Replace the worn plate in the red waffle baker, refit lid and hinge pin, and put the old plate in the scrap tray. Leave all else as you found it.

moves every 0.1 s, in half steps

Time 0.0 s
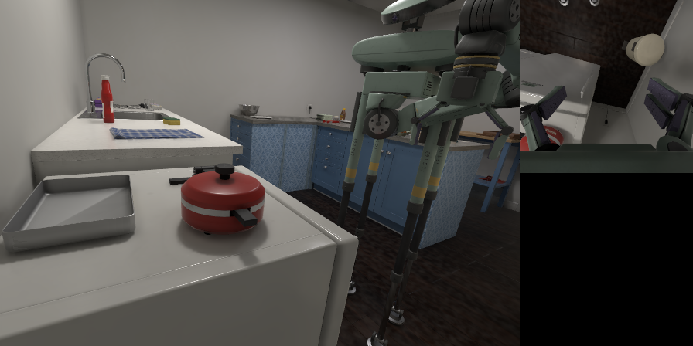C517 R600521372500600500569500427120e674481419

hold
Re501510494
Re499524487
hold
hold
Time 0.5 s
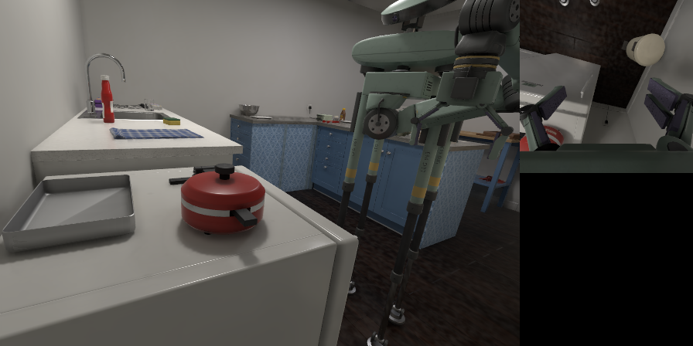C517 R600521372500600500569500427120e674485417

Re500506496
hold
hold
hold
hold
B505501497
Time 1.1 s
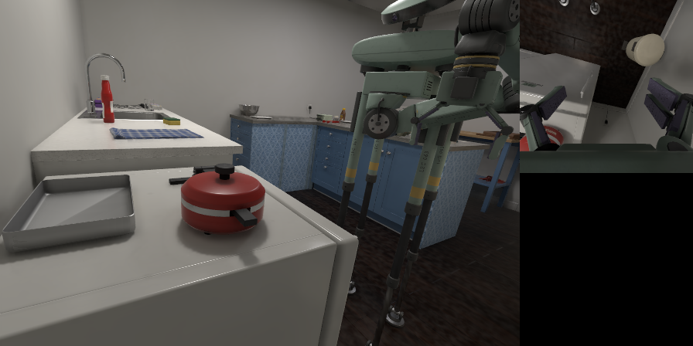C517 R600521372500600500569500427120e674485417

B515503491
B528505484
B540507478
B549509472
B557510467
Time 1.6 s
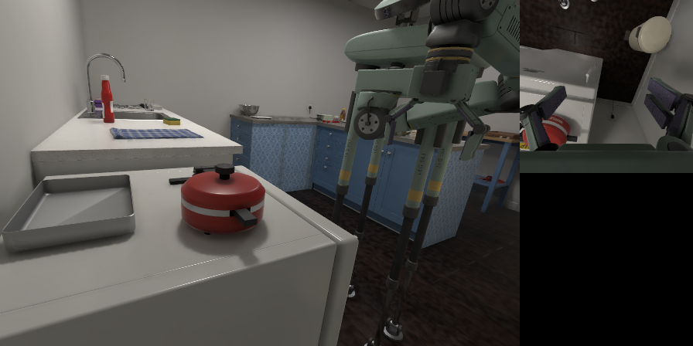C517 R577521362500600500563500422120e658485403

B561510465
B563510464
B562510464
B560510466
B553509470
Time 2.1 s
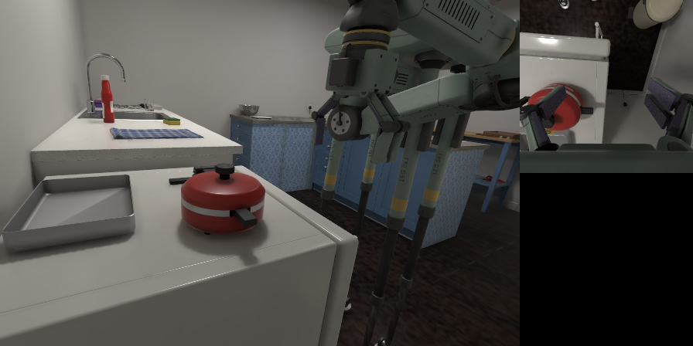C517 R535521347500600500552500415120e621485377

B545508474
B534506480
B523504486
B510502494
hold
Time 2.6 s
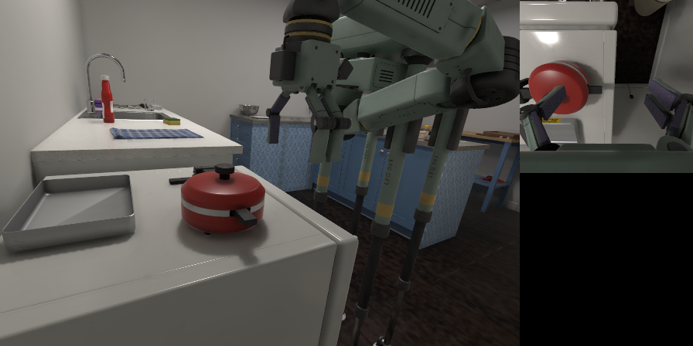C517 R518521343501600500547500412120e601485367

hold
hold
hold
hold
hold
E506505
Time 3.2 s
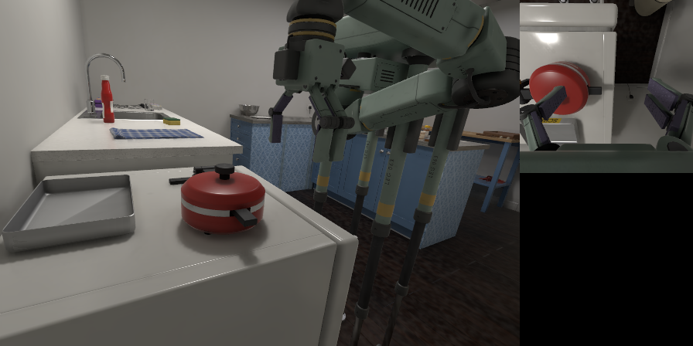C517 R519521343500600500547500412120e602485367

E526522
E554546
E577565
E581568
E563553
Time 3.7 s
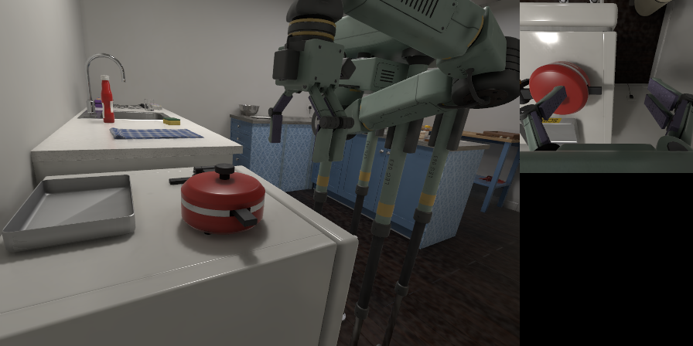C517 R518521343500600500547500412120e602485367

hold
hold
hold
hold
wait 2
R499500502500500500460
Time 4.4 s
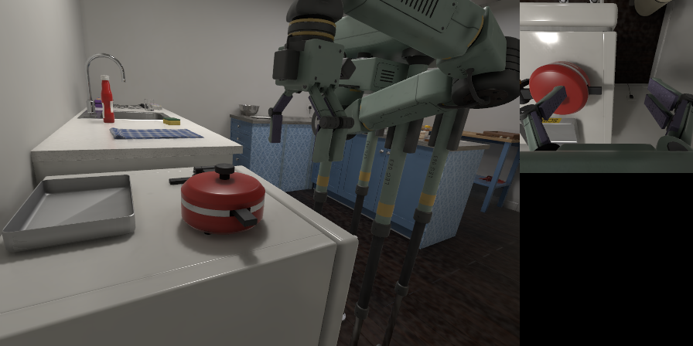C517 R518521343500600500547500412120e602485367

R495500509500500500460
R488502521500500500460
R476504539500500500460
R467506555500500500460e483488497
R461508565500500500460e477484496
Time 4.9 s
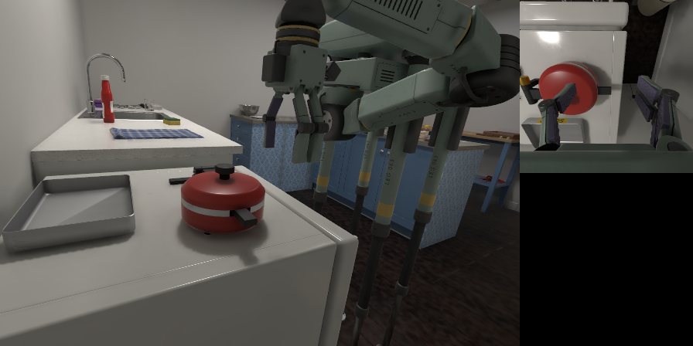C517 R514522351500600500547500412091e600484366

R456510569500500500460e472486492
R456510569500500500460e469484493
R458510570502500501460
R459510569
R459512569
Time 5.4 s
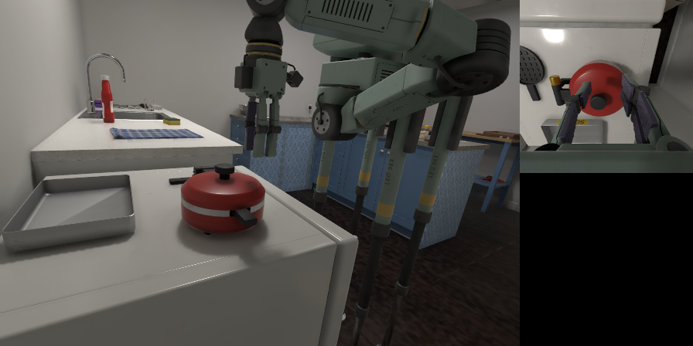C517 R502524370500600500548500412045e590480364

R459514569
R459514569e444508480
R457514567e440510480
R458516566e442500488
R466520557e444510488
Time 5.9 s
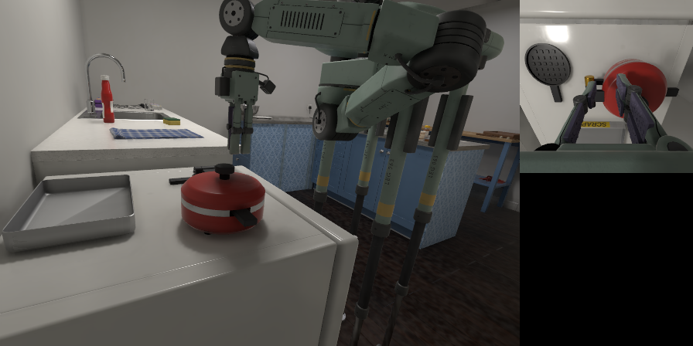C517 R490529389500600500548500412033e575479360

R472522546e449526483
R485524526e469528486
R495524509
R500514500
hold
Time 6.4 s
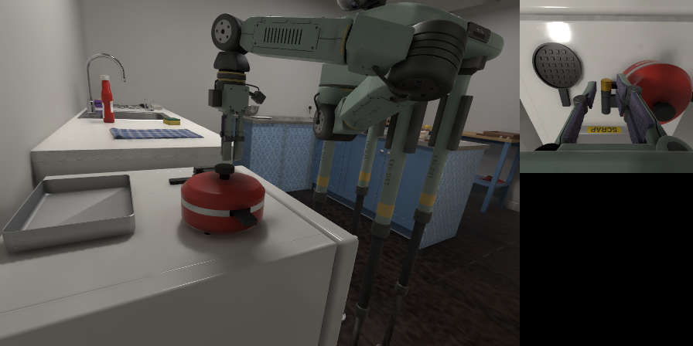C517 R487534395500600500548500412033e568484358

hold
R500500500
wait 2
R502508501
R503518502
R503528502
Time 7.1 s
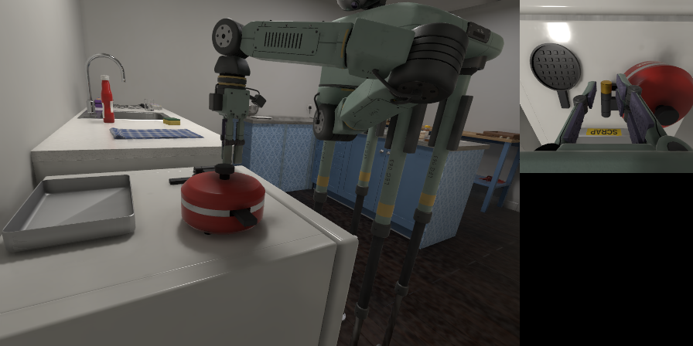C517 R487537396500600500547500412033e568485357

R502536501
R502532501
R500522500
R500512500
hold
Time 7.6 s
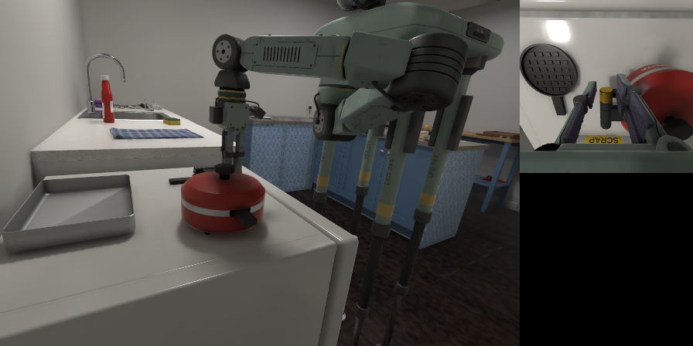C517 R487543396500600500547500412033e568489356

hold
R500500500
R500500500500500500483
hold
hold
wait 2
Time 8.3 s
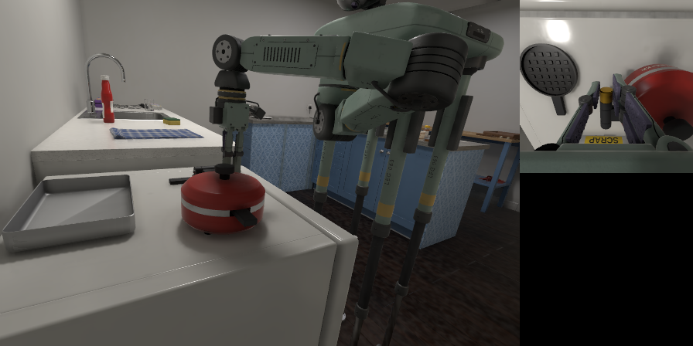C517 R487543396500600500548500412020e568489356

hold
R502500501
R509500505500500500493
R520500510500500500504
R534500518e527492505
R544500524
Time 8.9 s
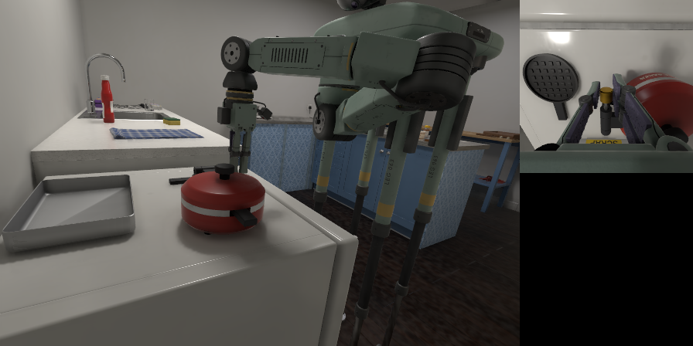C517 R491543398500600500547500412020e572488356

R550500525
R552500527
R551500528
R545502527
R526512523501500494500
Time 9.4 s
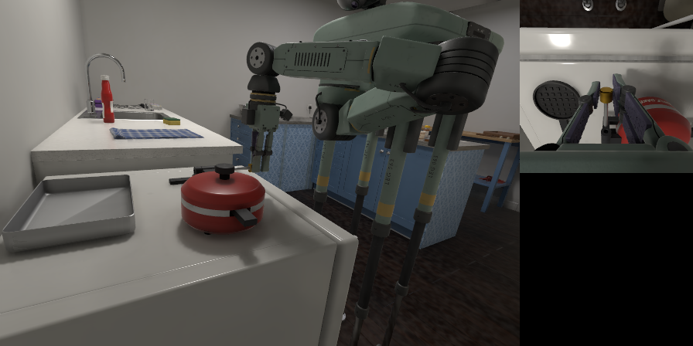C517 R506544406500600500548500412020e582489358

R505526519503500490500
R483540513507500488500e456500492
R470546507508500486500
R475538503505500491500
R486530501502500497500
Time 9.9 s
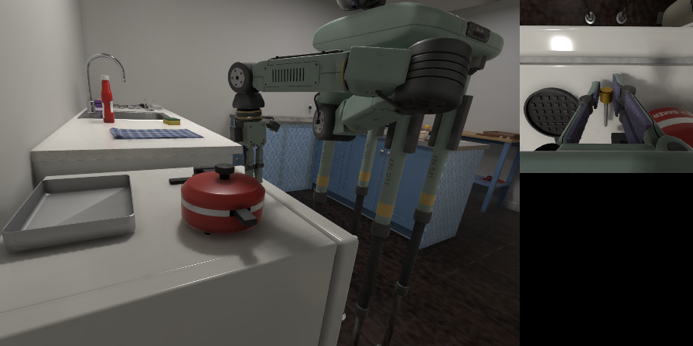C517 R501554408510599505548500412020e571490356

R496524500
R500518500
R500510500
hold
hold
R500498500500500500540
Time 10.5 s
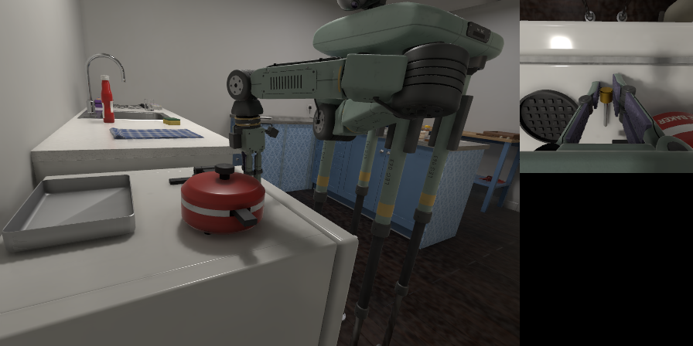C517 R501557408510599505548500412020e570492355

R500498500500500500540
R500498500500500500540
R500498500500500500540
R500488500500500500540
R500474500500502500540
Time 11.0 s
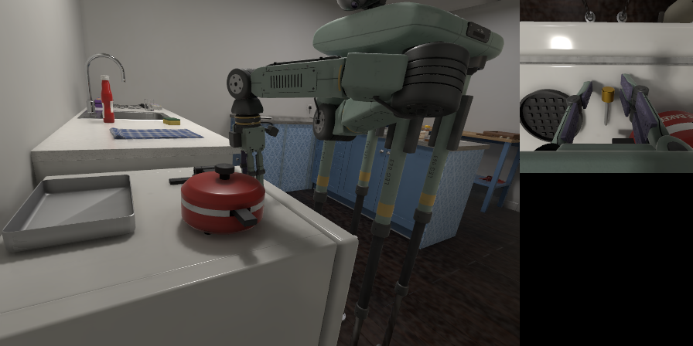C517 R501556408510599505548500412051e570492355

R499454495499508502540
R497438489499518502535e508480507
R495438481499534502500e502488504
R493444473499548502500e498502499
R490452466501554503500e498514496
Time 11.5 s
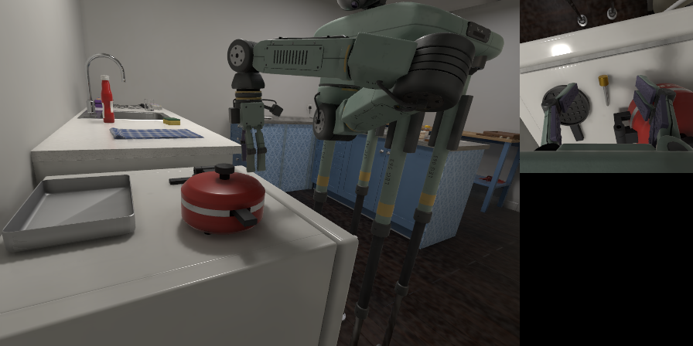C517 R500541404509600502525500403094e571489356

R489456461501554503500e500514496
R486460457500554504500e510492503
R486464454500554504500e512482507
R487466452500554504500e515480509
R488470451501554503500e511492504
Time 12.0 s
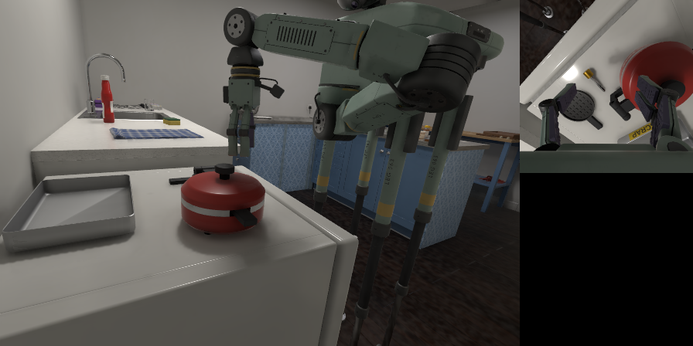C517 R496530393505600499474500403095e573488357

R485472447501554503500e506498501
R483474447500554504500e510492503
R485476447500554504500e509490505
R485480447501554503500e509488505
R483486443503554502500e500500500
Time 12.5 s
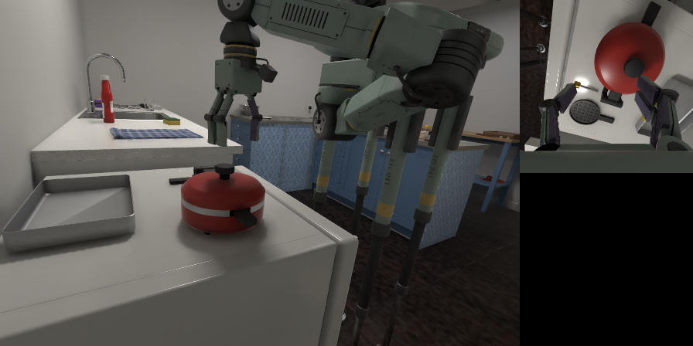C517 R492523378502600499430500428095e576486358

R481490442503552502500e498502499
R484502449501538503500e501494503
R489512456499524502500e502498501
R495522474
R495524492
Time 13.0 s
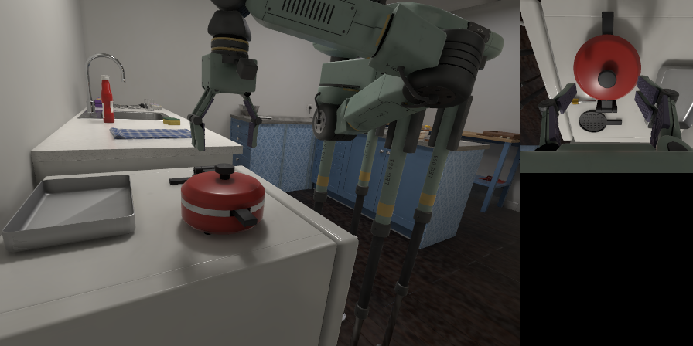C517 R489525366500600501412501453095e575487357

R497516501
hold
R502500501
hold
hold
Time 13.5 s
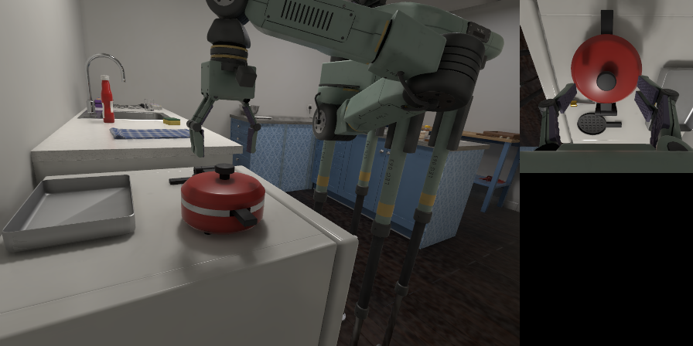C517 R488527366500600500412500452095e575488357

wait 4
R500508500500502500460
R500516500500502500460
R498526499500500500460
R498532499500500500460
R500530500500500500460e505508499
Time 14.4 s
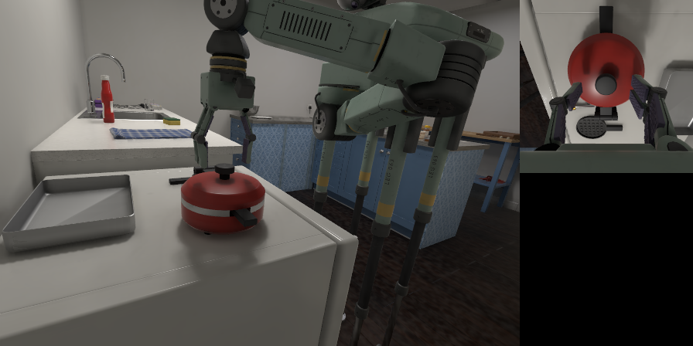C517 R488532366500600500412500453074e576491356

R500522500500500500460e507504500
R500510500500500500460
R500502500500500500460
R500500500500500500460
R500500500500500500462
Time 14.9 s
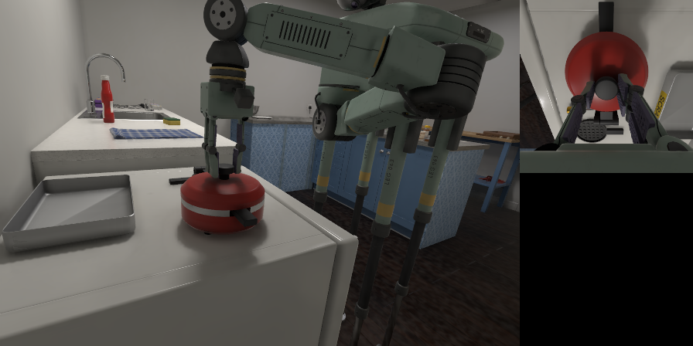C517 R488535366500600500412500453037e576492356

R500498500
R500488500
R500476500
R500462500
R498454499
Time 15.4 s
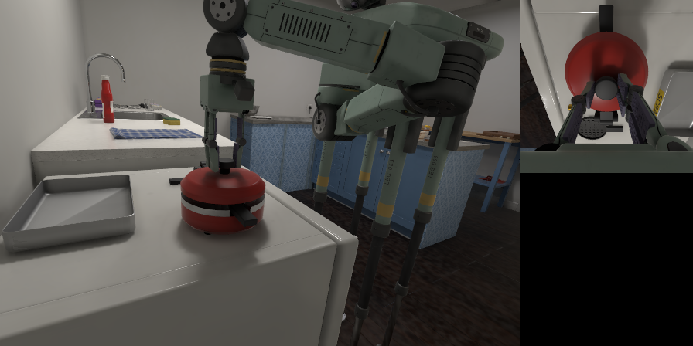C517 R488531366500600500412501453036e576490356

R489454484499502502500
R478462466499508502500e478486501
R462478440500518500500e460496497
R450492421500526500500e446506493
R441504408499530502500e437514492
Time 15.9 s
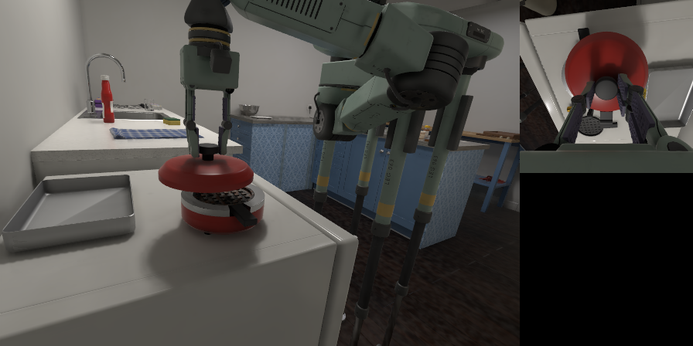C517 R480523353500600501407501464036e567489356

R438514405499534502500e433516495
R440524406499534502500e429520497
R441534408497534501500e427522501
R448548420497532501500e433526502
R459556436497528501500e450528502
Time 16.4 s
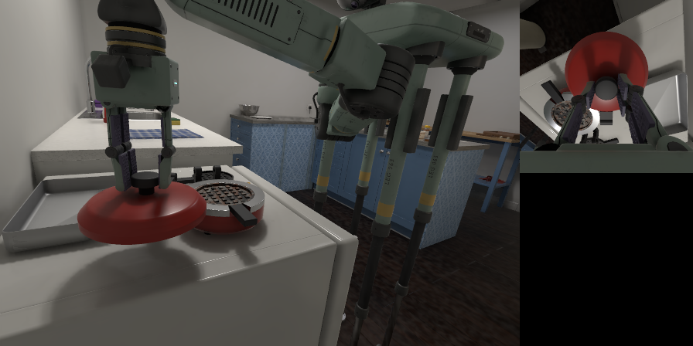C517 R464532329501600501400501495036e547495355

R475554459497516501500e472528500
R488548481499508502500e495526497
R496542495e503522495
R500538500e508520495
R500528500e507514497
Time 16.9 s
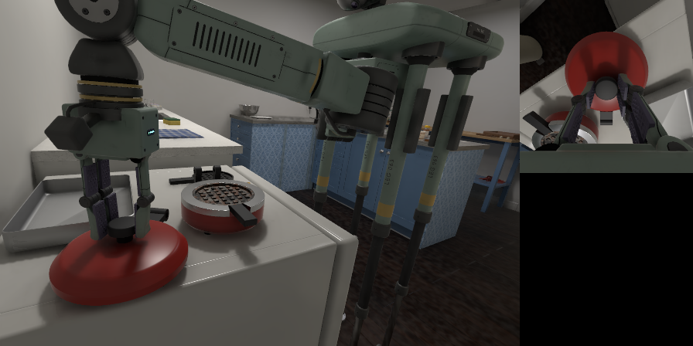C517 R461545323500600500400500504036e544501355

R500522500e505510499
R502508501
hold
R500498500
hold
R500502500500500500540
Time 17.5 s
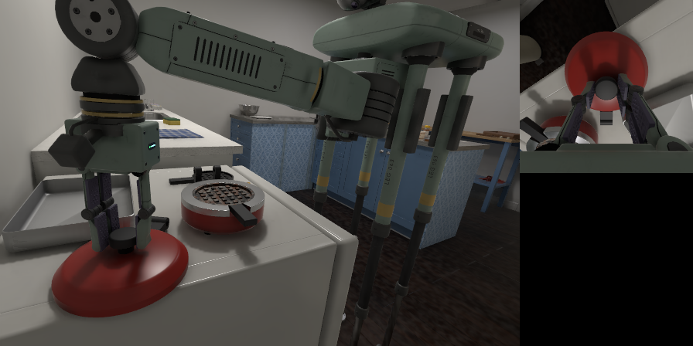C517 R461549323500600500400500504036e544503354

R500500500500500500540
R500498500500500500540
R500498500500500500540
R500498500
R500488500
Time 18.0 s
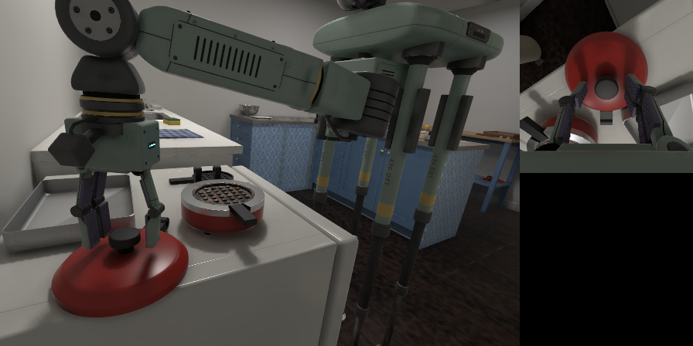C517 R461548323500600500400500504066e544503354

R502476501
R513464506500496500500
R528460512500492500500
R553458525500480500500e559476496
R578460538500468500500e586470496
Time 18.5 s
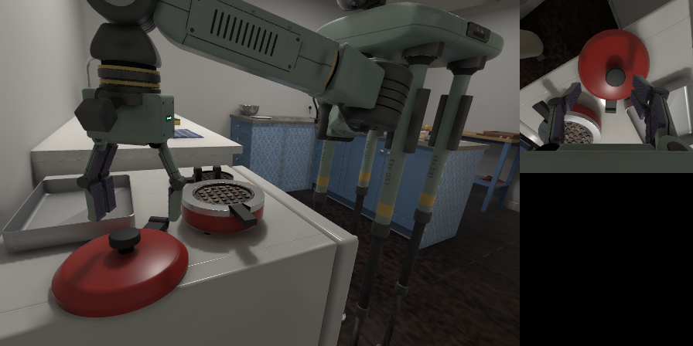C517 R465540325500600500400500499082e551498354

R597466544500460500500e609456505
R606476550501456498500e614458513
R606486550503456499500e611472518
R598496547503460499500e603486520
R578508538503472499500e580498518
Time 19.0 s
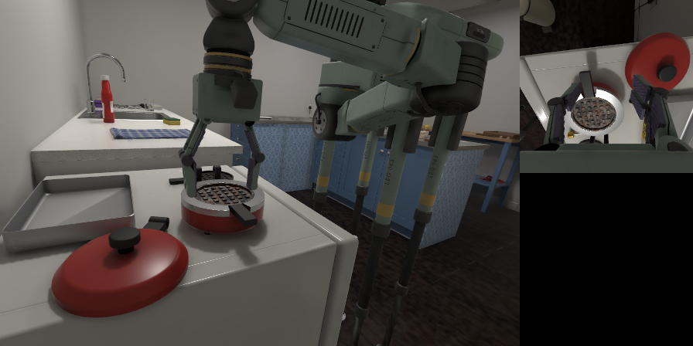C517 R494534338499600499409499459082e581490357

R554520526503484499500
R528528515
R509528505501498498500
R502518501
hold
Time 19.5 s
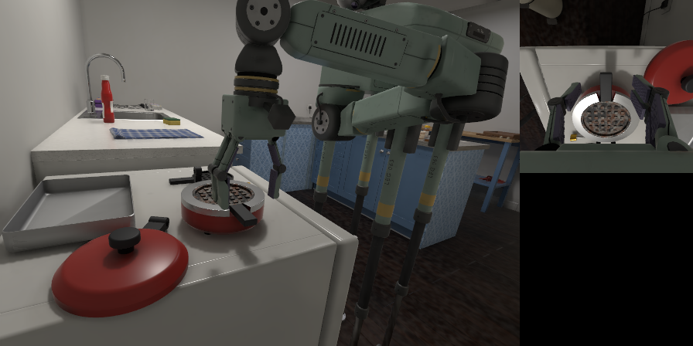C517 R501539342500600499412499453082e589493359

hold
hold
hold
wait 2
R498508499501500498460
R498516499501500498460
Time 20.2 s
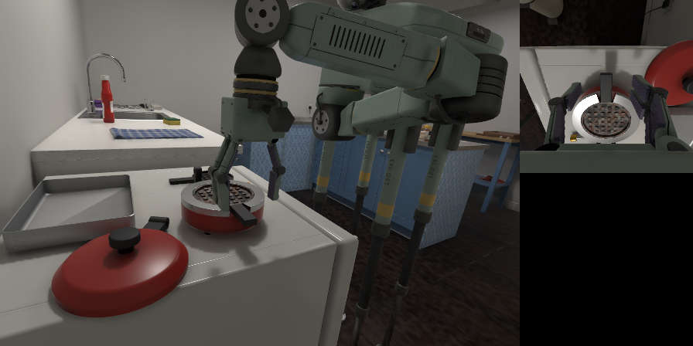C517 R501540342501600500412501453078e588493359

R500526500500500500460
R500532500500500500460e505512499
R500530500502500501460e501508498
R500522500500500500460
R500512500500500500460
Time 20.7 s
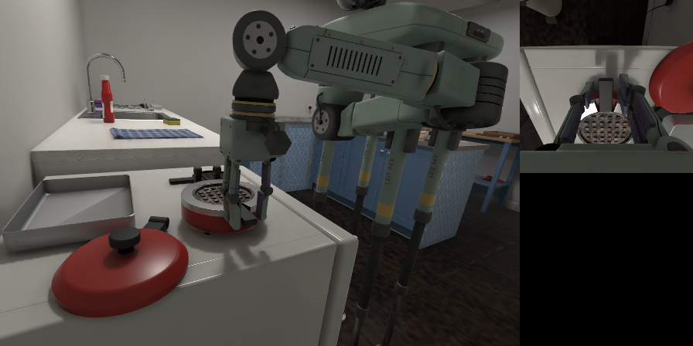C517 R501547342501600500412501453036e589496358

R500502500500500500460
hold
hold
R500488500
R500476500
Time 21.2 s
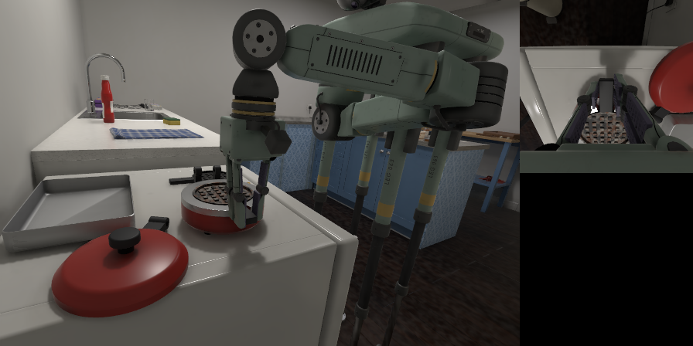C517 R501546342501600500412501453024e589496358

R499464502
R497458501
R483460501
R464468502e465480495
R437480504e442482491
